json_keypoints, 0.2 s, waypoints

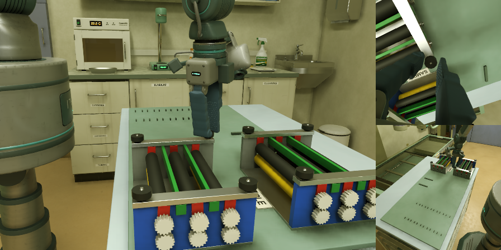R 491 -343 119, 7 7 -99, 67 73 10, 30. Base. Camera 296 -905 296, 24 93 -28, 97 -25 1
{"arm": {"points": [482.2, -350.7, 238.0, 474.5, -360.8, 116.1, 507.9, -324.5, 121.1]}, "base": [0.0, 0.0, 0.000]}

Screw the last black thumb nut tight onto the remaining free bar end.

{"arm": {"points": [480.6, -350.3, 238.2, 478.6, -362.7, 116.3, 490.3, -314.7, 121.3]}}
